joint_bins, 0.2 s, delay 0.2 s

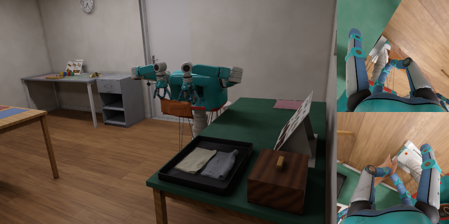R joints 105 37 -65 92 -75 101 85, 437 -57 210, 1 -1 -100, -100 10 -1, 0, tips 0 -14 120, 75 0 122, 0 -1 118, -76 0 122. L joints 100 54 -65 96 -74 101 62, 463 165 212, 0 -1 -100, 100 -9 0, 0, tips 0 0 118, 83 0 119, 0 -8 121, -76 0 122. Torso joints 320. Base. Camera 1824 952 635, -78 -55 -29, -55 83 -8

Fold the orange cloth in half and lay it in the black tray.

128 128 128 128 128 128 128 0 128 128 128 128 128 128 128 128 128 128 128 128 128 128 128 128 128 128 128 0 128 128 128 128 128 128 128 128 128 128 128 128 128 172 128 128
